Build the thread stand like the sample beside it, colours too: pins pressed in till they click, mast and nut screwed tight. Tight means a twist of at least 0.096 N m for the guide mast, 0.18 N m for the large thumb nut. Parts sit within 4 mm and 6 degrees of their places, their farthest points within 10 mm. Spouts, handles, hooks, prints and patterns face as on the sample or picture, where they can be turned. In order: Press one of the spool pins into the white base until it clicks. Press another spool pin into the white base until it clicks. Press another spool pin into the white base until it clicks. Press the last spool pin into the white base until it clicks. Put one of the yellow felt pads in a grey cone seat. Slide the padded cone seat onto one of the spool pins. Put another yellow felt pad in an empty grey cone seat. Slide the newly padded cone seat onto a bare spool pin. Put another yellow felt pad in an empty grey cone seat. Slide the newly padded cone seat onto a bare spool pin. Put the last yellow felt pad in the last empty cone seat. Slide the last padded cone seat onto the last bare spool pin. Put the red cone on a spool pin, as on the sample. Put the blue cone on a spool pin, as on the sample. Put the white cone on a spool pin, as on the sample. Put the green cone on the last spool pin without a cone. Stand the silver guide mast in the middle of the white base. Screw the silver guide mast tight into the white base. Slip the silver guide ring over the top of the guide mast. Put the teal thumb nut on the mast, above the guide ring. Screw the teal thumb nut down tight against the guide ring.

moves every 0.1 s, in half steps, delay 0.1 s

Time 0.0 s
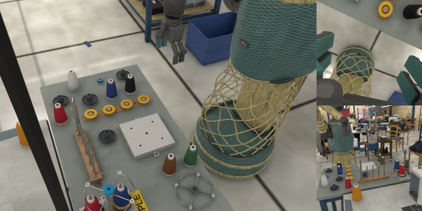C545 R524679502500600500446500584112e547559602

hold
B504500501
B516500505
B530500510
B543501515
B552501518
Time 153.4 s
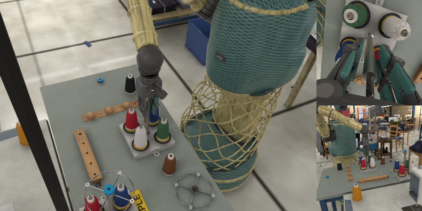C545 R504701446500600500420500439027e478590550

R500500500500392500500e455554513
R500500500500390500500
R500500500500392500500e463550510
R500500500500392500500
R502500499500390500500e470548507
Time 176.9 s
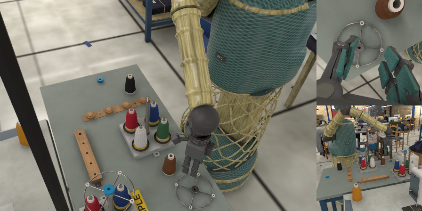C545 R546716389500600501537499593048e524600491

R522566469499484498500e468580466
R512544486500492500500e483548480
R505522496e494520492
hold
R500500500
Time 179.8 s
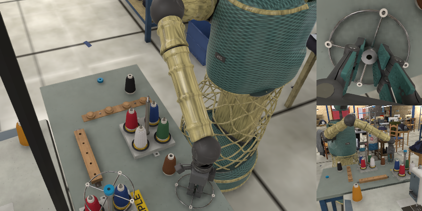C545 R549737384500600501528500596025e517620484

R500434503e497464520
R495408506e491454529
R488398514e488444538
R480394524e484438546
R475398533500502500500e479438552
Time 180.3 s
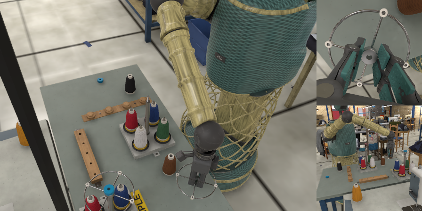C545 R547716387499600500528500596025e515607492

R466404542e474440560
R460410551e471442565
R456418559502502499500e467446571
R451424562e464450573
R448430567e462454577
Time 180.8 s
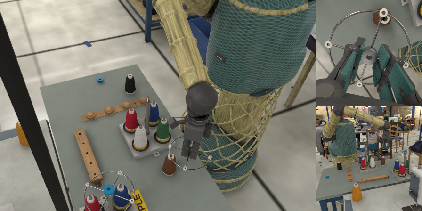C545 R537692400499600499530501595025e506591511

R444436573e462458581
R442446577500502500500e464462583
R440450578e463466586
R437458580503502500500e462472587
R435464584503504500500e463478589
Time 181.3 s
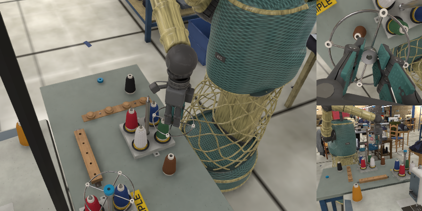C545 R522676420499600499531501595025e496581534

R433474585e464482590
R434480587e464488590
R435496584502502499500e463496586
R440510578e466502576
R459522552e475506548
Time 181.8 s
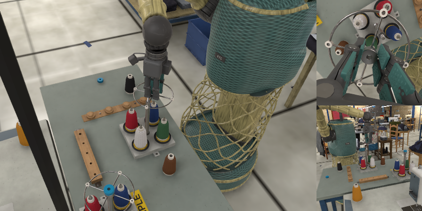C545 R505671442500600499533501594025e486578558

R480526527e487506519
R494520509e495504504
Re500502500
hold
R500498500
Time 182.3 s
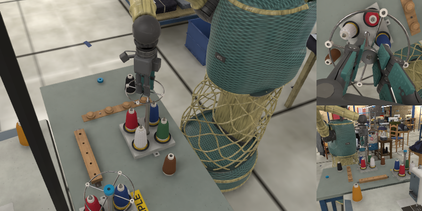C545 R501676448500600500533500594025e485579560

hold
R508498494501502502500
R515500489
R518508487
R516518488e502504482
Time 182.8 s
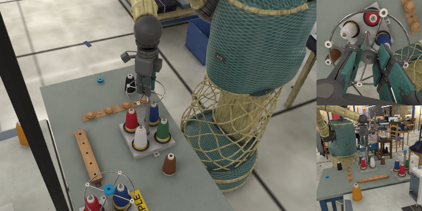C545 R503676447499600501534500594025e486579558

R508522494e497508485
R503522498e496508491
R502524499e496508491
R500526500e496508491
R500524500e497508492
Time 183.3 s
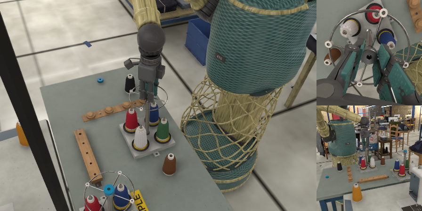C545 R504682445499600501534500594025e485581555

R501518502e498506494
R501508502e498502497
Re499500498
R500500500501500502500
hold
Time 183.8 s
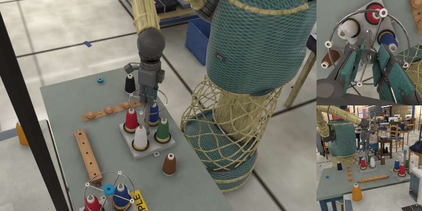C545 R504686445499600501534500594025e485581554

R502500499500500500523
hold
hold
R500500500
hold
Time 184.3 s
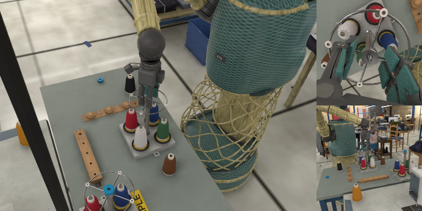C545 R504686445499600501534500594048e485581554

hold
R500486500
R500470503e502494513
R492448513500496500500e499490530
R481438528500490500500e495488548
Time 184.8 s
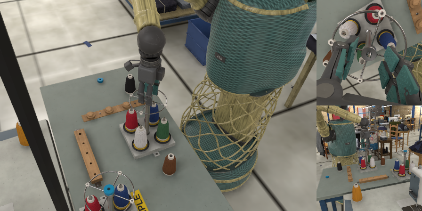C545 R503680446499600501533500594048e485580557

R464452553500482500500e480496568
R449478573500476500500e466510586
R441502582500474500500e460522591
R440518585500472500500e460530588
R442530581500472500500e460534585
